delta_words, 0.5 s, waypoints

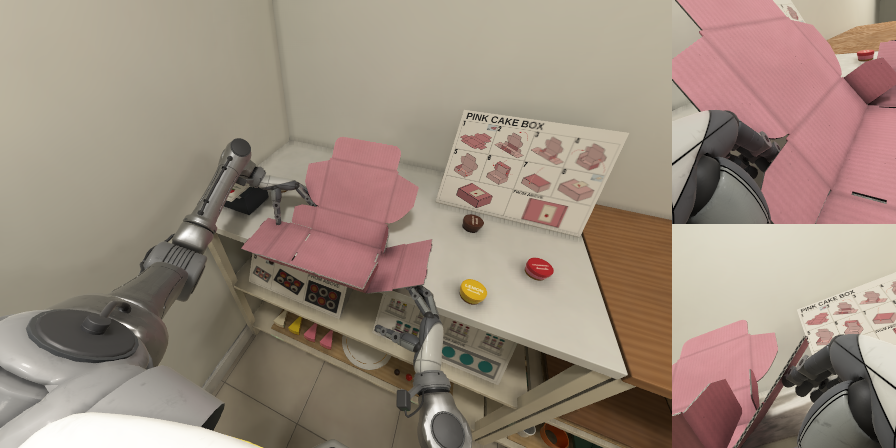R 133 549 306, -50 32 80, 62 -51 59, 104, tips 9 -10 133, 25 112 135, 6 113 135, -11 113 131. L -122 541 620, 33 88 -35, -90 19 -38, 104, tips 9 12 132, 25 -113 135, 6 -113 135, -11 -113 131. Base. Head 25 43. Camera 1432, 0 69 73, 100 0 0

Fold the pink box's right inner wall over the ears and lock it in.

R left 30 up 55 away 25 tipaway 0 close 1t500502500i500499500m500498500r500498500 L left 2 down 2 near 10 tipaway 11 ccw 1 tipright 6t501495501i500500500m501500500 B500499500 E499500
